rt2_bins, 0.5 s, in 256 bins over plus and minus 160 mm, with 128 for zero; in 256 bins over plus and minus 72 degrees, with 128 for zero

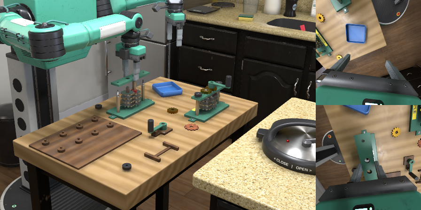R 467 6 135, 1 1 -100, 100 -1 1, 39. L 436 330 203, 1 -1 -100, -82 58 -2, 110. Base. Camera 1488 -1198 699, -55 74 -40, 80 60 1

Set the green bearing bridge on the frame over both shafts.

0 128 127 115 128 128 128 187 128 128 128 128 128 128 0 128 128 128
